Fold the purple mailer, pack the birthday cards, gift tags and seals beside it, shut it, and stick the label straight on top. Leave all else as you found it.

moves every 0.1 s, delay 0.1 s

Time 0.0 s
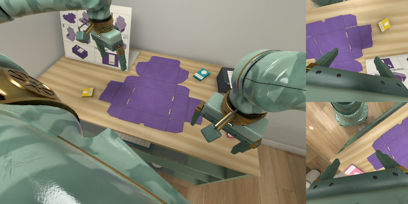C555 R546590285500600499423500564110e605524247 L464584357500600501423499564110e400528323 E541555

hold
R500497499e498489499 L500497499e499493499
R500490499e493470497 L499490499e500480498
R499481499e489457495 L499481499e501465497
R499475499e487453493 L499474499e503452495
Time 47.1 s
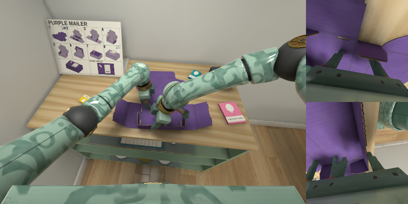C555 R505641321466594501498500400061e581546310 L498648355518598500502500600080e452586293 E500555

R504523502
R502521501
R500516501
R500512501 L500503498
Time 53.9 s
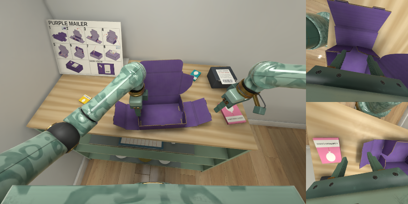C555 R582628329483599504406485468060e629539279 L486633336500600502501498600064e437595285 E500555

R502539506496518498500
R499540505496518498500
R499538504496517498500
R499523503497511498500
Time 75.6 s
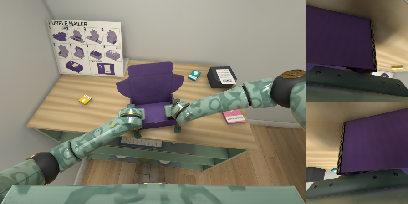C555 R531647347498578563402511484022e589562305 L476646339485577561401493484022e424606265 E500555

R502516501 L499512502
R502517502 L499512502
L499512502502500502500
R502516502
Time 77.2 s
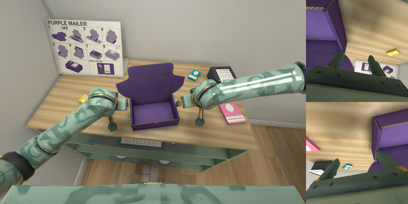C555 R553629339501590543402509484110e611542297 L457626338497584554401492507071e405597264 E500555

R553507500487501500500e526488479 L453505518494512499500
R553506501487501499500e522490480 L452506518494512499500
R551506501488501499500e520502479 L453506518495512499500
R552507500487501500500 L453506517495513499500
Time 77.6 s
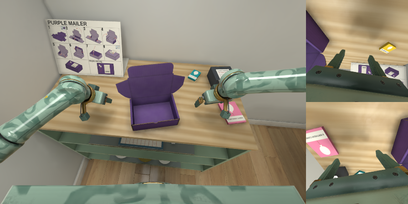C555 R578632339502597523401506484110e622540288 L434629347508589545404495528071e391586262 E500555

R553507499487501500500 L453505517495513500500
R553506501487501499500 L453505518495512500500
R553506501487501499500 L453506518494512500500
R547507500489501500500 L457507516495512500500
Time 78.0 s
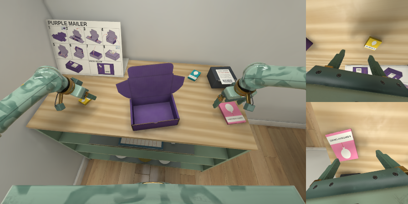C555 R601634340502600504401503485110e626541283 L414631354517592535411499545071e386579264 E500555

R530510499493500500500 L473509510497508500500
R511511499 L490511502
R501508500 L499508499
hold
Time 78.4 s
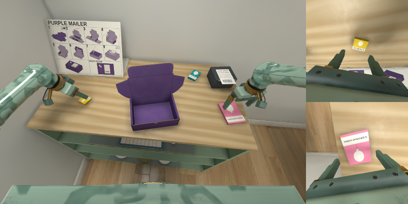C555 R606638340502600500401502485110e626544283 L409635356519593533413500549071e388579266 E500555

hold
hold
hold
hold
R500499498
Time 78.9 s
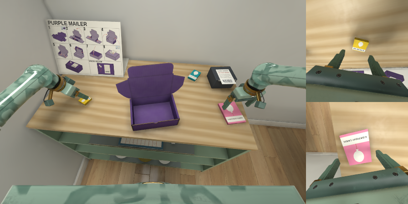C555 R606638340502600500401502485110e625544284 L409635356518593533413500549071e388579266 E500555

hold
hold
hold
R499520498 L499520502
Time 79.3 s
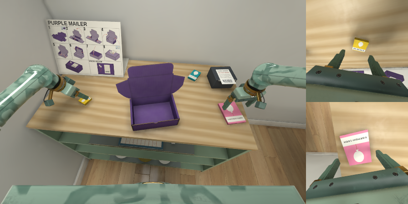C555 R606639340502600500401502485110e626544283 L409636356518593533413500549071e388579266 E500555

R499538497 L498537504
R499536498 L499536503
R499522499 L499523501
R500510498 L500510498
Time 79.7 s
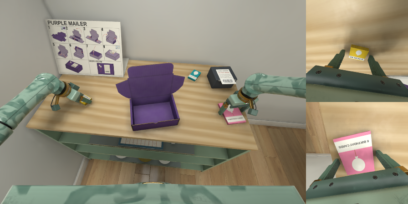C555 R605651339502600500401502485109e622551286 L409648357518593533413500549071e393584268 E500555

L500503498
hold
hold
R500505498500500498476 L500502500500500500472
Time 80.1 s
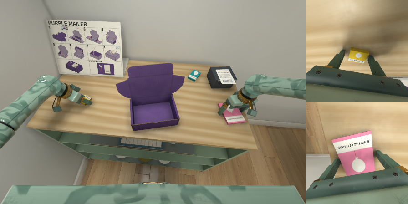C555 R605651339500600500401500485109e622551286 L409649357518593533413499549069e393584268 E500555

hold
hold
hold
hold
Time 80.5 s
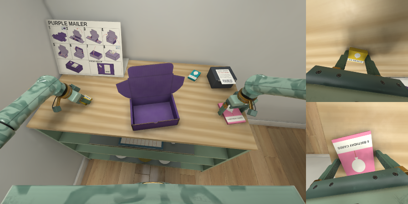C555 R605651339500600500401500485091e623551286 L409648357518592533413499549049e393584268 E500555

L501502500499500500494
hold
hold
R502492499499500498494e501491502 L501490500
R502470499 L501470500
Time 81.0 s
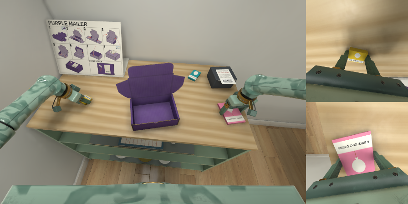C555 R605651339500600500401500485090e623550286 L409648357518593533413500549048e392584268 E500555

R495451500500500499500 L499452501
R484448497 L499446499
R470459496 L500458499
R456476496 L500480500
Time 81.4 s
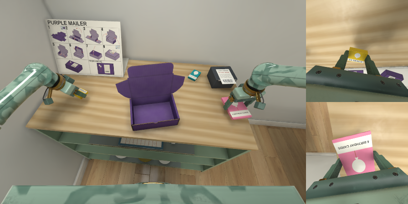C555 R599631338502600500401502486090e626539283 L409627357518593533413499549048e386576268 E500555

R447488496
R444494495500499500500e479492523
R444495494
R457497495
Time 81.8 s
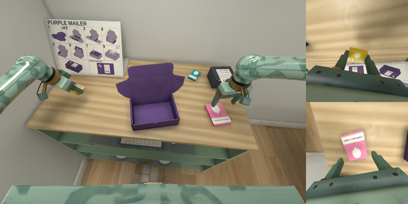C555 R579628336503600500401503485084e618536292 L409626357518593533413500549048e386575268 E500555

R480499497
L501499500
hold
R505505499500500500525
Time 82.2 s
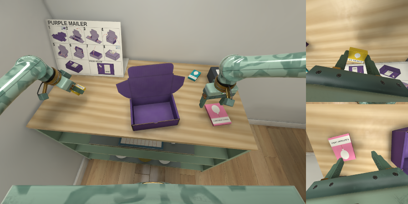C555 R571627335502600500401502485084e616536294 L409626357518593533413500549048e386576268 E500555

R518520500500500501500
R530533500
R535537499500500502500
R529534499 L500500499
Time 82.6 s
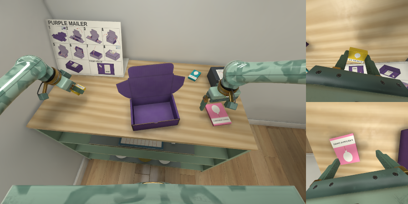C555 R579637335501600500401501485109e619543290 L409626357518593533413500549048e386576268 E500555

R515526500
R503519500
R499516500
R500514499
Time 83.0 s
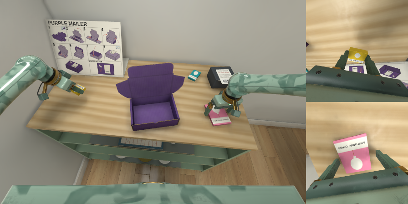C555 R585648335500600500401500485109e618549290 L409627357518593533413500549048e386576268 E500555

R500507500
R500502500
hold
hold
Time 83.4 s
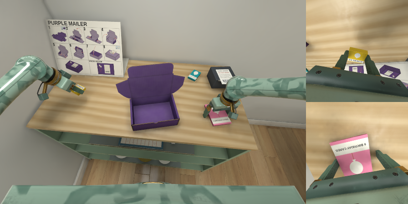C555 R585651335500600500401500485109e618550291 L409627357518593533413500549048e386576268 E500555

R500500499500500500476
hold
hold
hold
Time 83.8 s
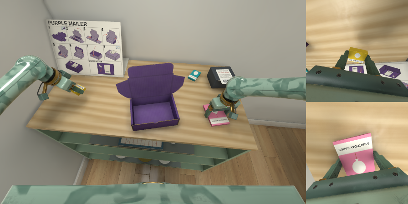C555 R585651335500600500401500485090e618550290 L409627357518593533413500549048e386576268 E500555

R500491500
R501471500500500500494
R498454500e511473493
R489450498e507471496
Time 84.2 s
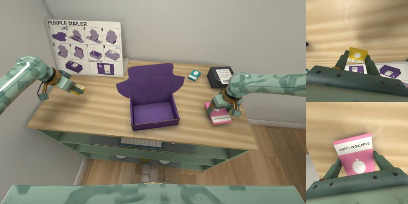C555 R585640335500600500401500485090e621544289 L409627357518593533413500549048e386576267 E500555

R477457497e499476503
R462472497e489484512
R452485497e478491521
R447492497
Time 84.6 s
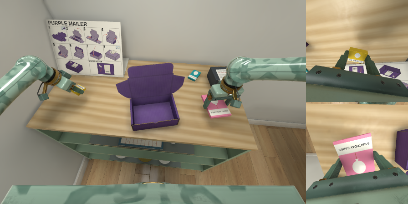C555 R570628334500600500401500485090e617537293 L409627357518593533413500549048e386576268 E500555

R446494496
R447495495
R447495496
R448496496
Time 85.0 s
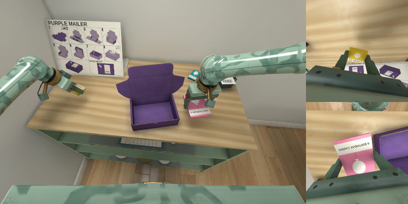C555 R548626333501600500401501485090e602536303 L409627357518593533413500549048e386576268 E500555

R447496496
R447495496
R448495496
R448496495
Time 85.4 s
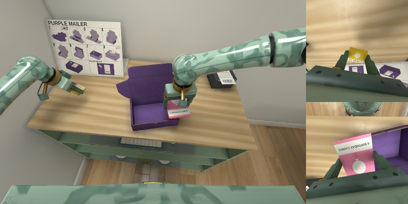C555 R525624331501600500401501485090e584536310 L409627357518593533413500549048e386576268 E500555

R450500498
R457511505
R468517509
R484512506
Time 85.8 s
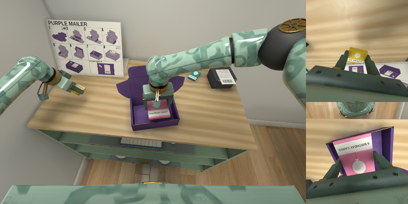C555 R507628332501600499401501485090e567541312 L409627357518593533413500549048e386576268 E500555

R496503502
hold
hold
hold
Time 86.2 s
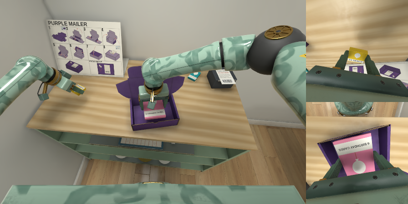C555 R505629333500600500401500485090e566542312 L409627357518593533413500549048e386576268 E500555

hold
R502500501
hold
hold
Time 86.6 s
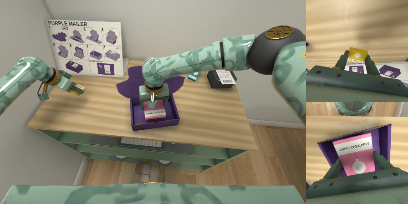C555 R506629333500600500401500485090e566542312 L409627357518593533413500549048e386576268 E500555

hold
R499513504
R499529509
R499540508e488528497
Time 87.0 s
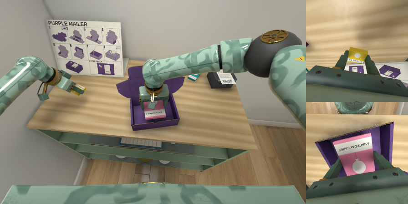C555 R505635335501600500401501485090e564547312 L409627357518593533413500549048e386576268 E500555

R499543505e488529495
R499534503501500501500e491524495
R499520502
R500509501
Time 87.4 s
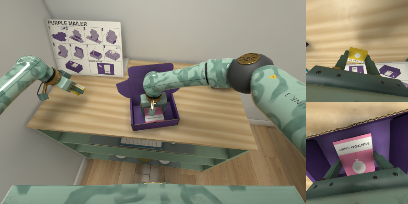C555 R505649337500600500401500485090e560556310 L409627357518593533413500549048e386576268 E500555

hold
hold
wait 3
R499499499
hold
